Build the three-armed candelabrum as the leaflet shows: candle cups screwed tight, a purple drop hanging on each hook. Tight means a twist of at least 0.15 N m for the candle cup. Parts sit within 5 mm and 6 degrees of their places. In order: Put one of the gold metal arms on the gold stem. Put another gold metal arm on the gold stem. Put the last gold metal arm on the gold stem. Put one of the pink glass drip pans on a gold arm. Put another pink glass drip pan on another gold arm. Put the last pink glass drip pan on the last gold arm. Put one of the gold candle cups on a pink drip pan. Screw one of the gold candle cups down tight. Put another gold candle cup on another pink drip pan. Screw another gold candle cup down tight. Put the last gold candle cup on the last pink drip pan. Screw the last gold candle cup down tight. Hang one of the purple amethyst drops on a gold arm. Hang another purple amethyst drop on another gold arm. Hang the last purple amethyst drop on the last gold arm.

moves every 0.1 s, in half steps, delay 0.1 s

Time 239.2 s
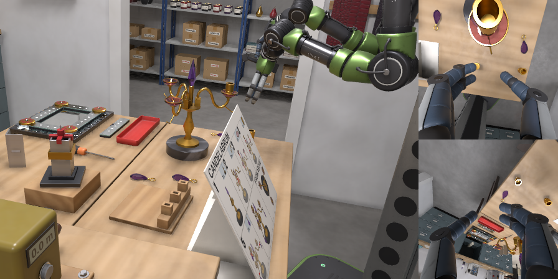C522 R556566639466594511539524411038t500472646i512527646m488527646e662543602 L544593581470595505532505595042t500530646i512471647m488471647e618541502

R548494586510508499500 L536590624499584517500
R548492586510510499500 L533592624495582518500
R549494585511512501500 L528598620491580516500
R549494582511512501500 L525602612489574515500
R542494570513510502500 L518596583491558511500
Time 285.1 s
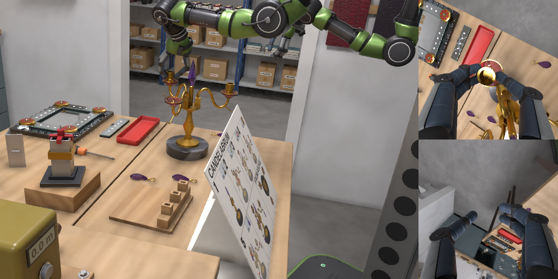C522 R568565663468591525529534411038t500472646i512527646m488527646e669544602 L470580594472593522591519537025t500522645i512479646m488480647e549523540

L508496509498362504500m500499500
L505498509500362503500t500499500
L502498509501362504500t500501500i500499500m500498500
L500498508500362506500
L498496507500362506500i500499500
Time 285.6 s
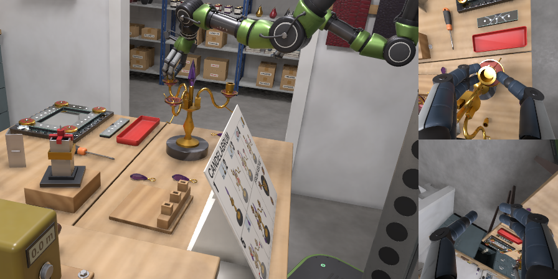C522 R568565663468591525529534411038t500472646i512527646m488527646e669544602 L470580594466593485517522596028t500523645i512478646m488478647e561530541

L497496505498364507500i500499500
L496496504498364507500t500501501i500499500
L496496504498370507500
L497496503500406506500
hold
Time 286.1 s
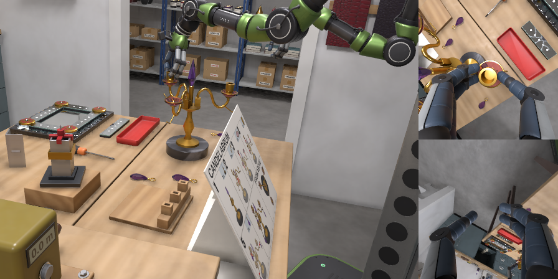C522 R568565663468591525529534411038t500472646i512527646m488527646e669544602 L470580595489592461433522571030t500524646i512477646m488477647e556523551

hold
hold
hold
hold
hold
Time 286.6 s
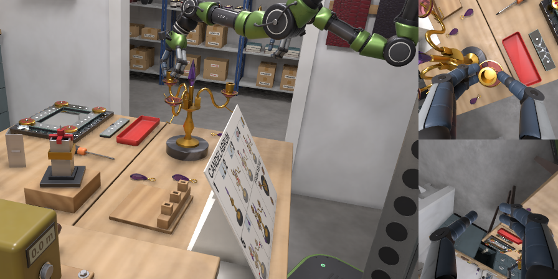C522 R568565663468591525529534411038t500472646i512527646m488527646e669544602 L470580595491591461428521566030t500524646i512477646m488477647e556523552

Lt500495500i500504500m500504500
L500498500500502500500i500505500m500505500
L501498499500508500500t500495500m500505500
L504498499500520500500t500500499i500505500m500504500
L507498496501556499500t500496498i500502499m500502499
L510500496500594497500t500493497i500504498m500504498
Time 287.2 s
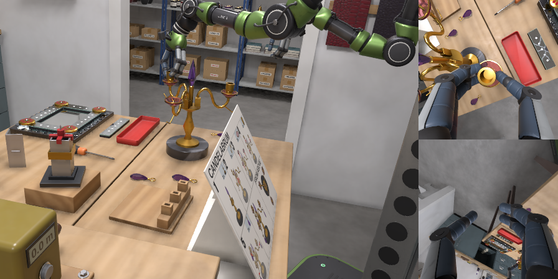C522 R568565663468591525529534411038t500472646i512527646m488527646e669544602 L470580595487591462436522573023t500522645i512481647m488482647e557524550

L509500495502622496500t500490497i500505498m500504498
L507498493503634497500t500490497i500505498m500505498
L507498493503636497500t500490497
L506498492503636497500i500505498
L505500493503636497500i500506498
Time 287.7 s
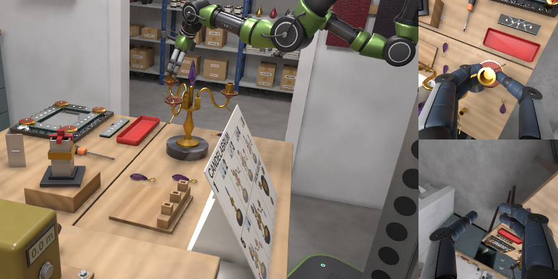C522 R568565663468591525529534411038t500472646i512527646m488527646e669544602 L470580595465592483510522597021t500520645i512481646m488482646e561530541

L503500492503638495500
L503500492503638495500
L502498490503638495500
L500498492503638495500
L502498493502630496500
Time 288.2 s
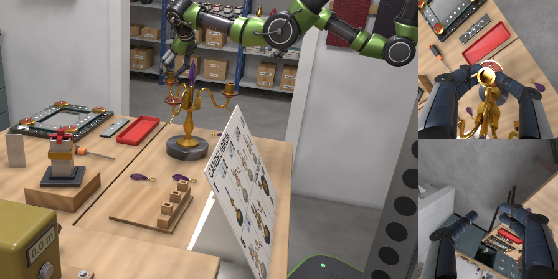C522 R568565663468591525529534411038t500472646i512527646m488527646e669544602 L470580594469593521587520544021t500519645i512481646m488482646e549523539

L503496495502592496500
L506496497500550497500
hold
L504496499
hold
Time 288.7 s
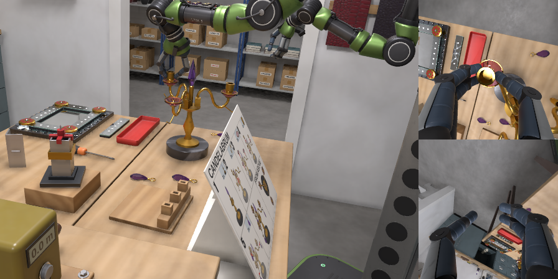C522 R568565663468591525529534411038t500472646i512527646m488527646e669544602 L470580594485593534598517496021t500519645i512481646m488481646e541516542

hold
L504498499500494500500t500496499i500504499m500503499
L504498499500482500500t500499500i500500501m500501500
L504498502499446501500t500502500i500498500m500499500
L505498503497406503500t500503500i500497500m500497500
